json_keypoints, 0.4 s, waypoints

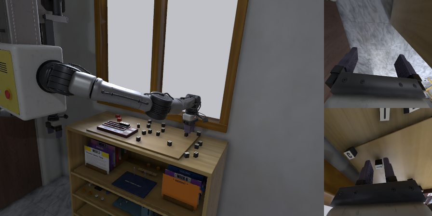R 634 -475 856, 0 1 -100, -100 4 0, 29. L 278 352 694, 0 0 -100, 0 -100 0, 94. Base. Camera -394 -975 1326, 79 54 -29, 58 -81 6
{"right": {"points": [634.1, -475.7, 976.5, 658.2, -475.7, 856.4, 609.3, -473.9, 856.5]}, "left": {"points": [278.1, 352.1, 813.9, 278.2, 295.2, 693.9, 278.1, 409.2, 693.9]}, "base": [0.0, 0.0, 0.000]}

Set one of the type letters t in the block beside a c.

{"right": {"points": [633.8, -473.8, 957.7, 658.2, -473.9, 837.7, 609.4, -473.1, 837.7]}, "left": {"points": [277.7, 352.5, 813.7, 277.7, 295.5, 693.7, 277.7, 409.5, 693.7]}}
